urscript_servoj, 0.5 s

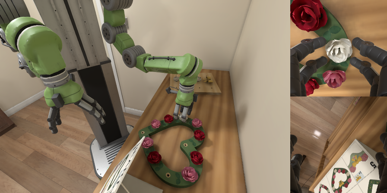R joints -16 -46 96 68 107 163 51, 387 -107 207, 0 0 -100, 31 95 0, 126, tips 18 -74 147, 18 74 147, -18 74 147, -18 -74 147. L joints 18 -24 63 61 44 -125 -36, 435 309 49, 0 0 -100, -47 88 0, 40, tips 19 28 146, 18 -27 146, -18 -27 146, -18 28 146. Torso joints 738. Base. Camera 773 -41 512, -73 34 -58, 48 87 -8
servoj([-0.2859, -0.7961, 1.6754, 1.1814, 1.8592, 2.8495, 0.8879]) # right
rq_move(0) # right
set_thumb([0.018, -0.074, 0.147]) # right
set_index([0.018, 0.074, 0.147]) # right
set_middle([-0.018, 0.074, 0.147]) # right
set_ring([-0.018, -0.074, 0.147]) # right
servoj([0.3062, -0.4234, 1.1018, 1.0688, 0.7629, -2.1744, -0.6289]) # left
rq_move(175) # left
set_thumb([0.019, 0.028, 0.146]) # left
set_index([0.018, -0.027, 0.146]) # left
set_middle([-0.018, -0.027, 0.146]) # left
set_ring([-0.018, 0.028, 0.146]) # left
set_torso([0.738])
set_base([0.000, 0.000, 0.0000])

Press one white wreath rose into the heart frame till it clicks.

servoj([0.3070, -0.4334, 1.1281, 1.0699, 0.7799, -2.2021, -0.6126]) # left
rq_move(159) # left
set_thumb([0.019, 0.032, 0.147]) # left
set_index([0.018, -0.032, 0.146]) # left
set_middle([-0.018, -0.032, 0.146]) # left
set_ring([-0.018, 0.032, 0.146]) # left
